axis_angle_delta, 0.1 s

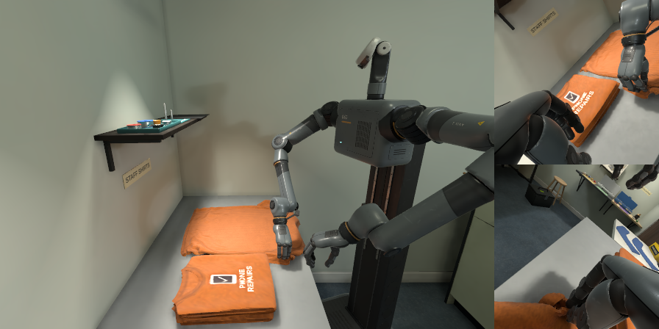R 423 6 34, 0 1 -100, 24 97 1, 0, tips 16 37 123, 24 50 125, 6 50 124, -13 48 121. L 420 252 203, 7 -6 -100, -80 59 -9, 28, tips 17 -24 124, 26 -69 125, 6 -69 125, -15 -69 121. Base. Camera 808 785 722, -26 -92 -29, -96 27 -2

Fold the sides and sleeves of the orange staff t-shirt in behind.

right position: -0.2 -0.6 2.2; rotation: 0.49 -0.50 -0.71 0.7; thumb: 0.5 2.8 -1.2; index: -0.1 -1.6 -0.7; middle: 0.0 -0.7 -0.4; ring: -0.1 0.1 0.0
left position: 0.0 0.0 0.0; gripper: 2.8; thumb: 0.0 0.1 -0.1; index: 0.0 0.0 -0.1; middle: 0.0 0.0 0.0; ring: 0.0 0.0 0.0
base: 0.0 0.0 0.0
